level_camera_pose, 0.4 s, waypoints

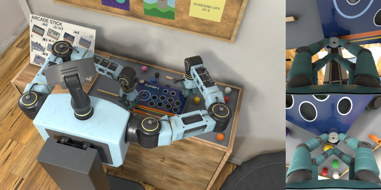R 218 1139 853, 0 100 1, -20 -1 98, 18, tips 19 -17 130, 19 17 131, -19 6 127, -19 -6 127. L -84 1138 779, 0 100 0, 88 0 -47, 18, tips 19 18 130, 19 -16 131, -19 -6 127, -19 6 127. Base. Camera 1227, -1 81 59, 100 1 0
R555785463500600501480499598018t500500500i500500500m500500500r500500500 L479785445500600500588500453018t500500500i500500500m500500500r500500500 B500500500

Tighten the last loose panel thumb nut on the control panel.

R553784458500600500582500558003t500510496i500480492m500494497r500506497 L476785449500600500492500400003t500489496i500517492m500507497r500492497
